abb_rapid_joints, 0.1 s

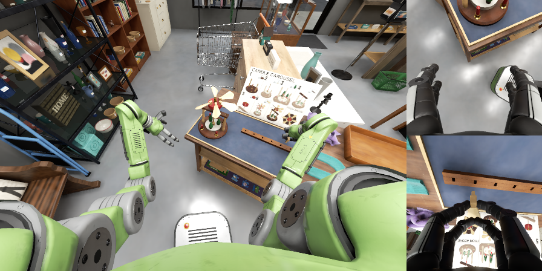R joints 43 -7 52 74 151 112 38, 486 -528 116, 42 -20 -88, 44 90 0, 7, tips 19 -12 146, 18 11 146, -18 6 145, -18 -5 145. L joints 7 27 -6 107 142 156 151, 560 142 128, 19 -42 -89, -88 -47 3, 126, tips 18 74 147, 18 -74 147, -18 -74 147, -18 74 147. Torso joints 760. Base. Camera 105 -8 736, 57 -6 -82, -10 -100 0
T_ROB_R: MoveAbsJ [43.0,-7.0,51.6,74.0,151.5,112.0,38.4], vmax, fine, tool0;
T_ROB_R: g_MoveTo 6.8;
T_ROB_R: Set_thumb [18.5,-12.2,146.2];
T_ROB_R: Set_index [18.4,10.6,146.1];
T_ROB_R: Set_middle [-18.4,5.5,145.5];
T_ROB_R: Set_ring [-18.4,-5.5,145.4];
T_ROB_L: MoveAbsJ [6.6,26.7,-5.6,106.9,142.3,155.6,151.1], vmax, fine, tool0;
T_ROB_L: g_MoveTo 126.1;
T_ROB_L: Set_thumb [18.4,74.0,146.6];
T_ROB_L: Set_index [18.4,-74.1,146.5];
T_ROB_L: Set_middle [-18.4,-74.1,146.5];
T_ROB_L: Set_ring [-18.4,74.1,146.5];
Set_torso [760.5];
Set_base [0.0,0.0,0.0];

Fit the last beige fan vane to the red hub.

T_ROB_R: MoveAbsJ [39.0,-7.5,56.0,74.3,149.7,118.9,31.7], vmax, fine, tool0;
T_ROB_R: g_MoveTo 0.0;
T_ROB_R: Set_thumb [18.5,-1.1,141.4];
T_ROB_R: Set_index [18.4,-5.2,139.4];
T_ROB_R: Set_middle [-18.4,-8.1,138.8];
T_ROB_R: Set_ring [-18.4,8.2,138.9];
Set_base [0.0,-0.1,0.0];
